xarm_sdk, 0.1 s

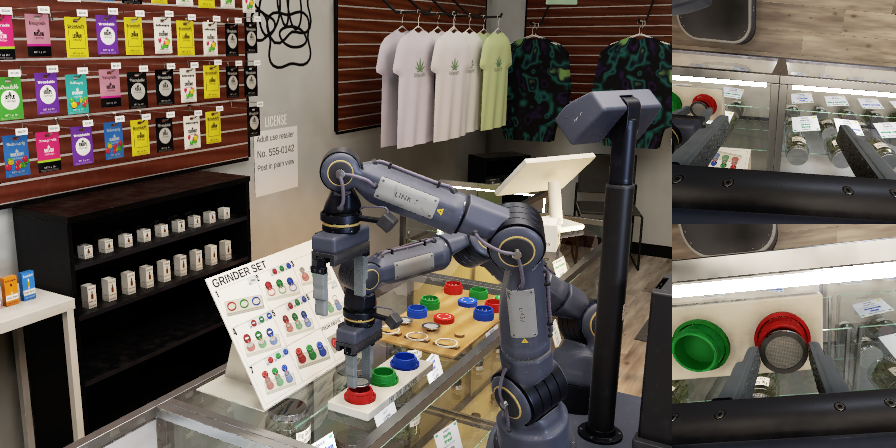R 407 253 68, 0 0 -100, 0 100 0, 49. L 309 472 323, 0 0 -100, 0 100 0, 110. Base. Camera -368 1510 748, 54 -81 -23, -83 -55 0
right.set_servo_cartesian([407.0, 253.3, 68.5, -180.0, 0.0, -179.8])
right.set_gripper_position(378)
left.set_servo_cartesian([308.7, 472.4, 323.1, -180.0, -0.1, -180.0])
left.set_gripper_position(850)
base.move(0.0, 0.0, 0.0)

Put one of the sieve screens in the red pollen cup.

right.set_servo_cartesian([407.5, 252.4, 65.7, -180.0, 0.1, -179.7])
right.set_gripper_position(363)
left.set_servo_cartesian([308.7, 472.5, 323.1, -180.0, -0.1, -180.0])
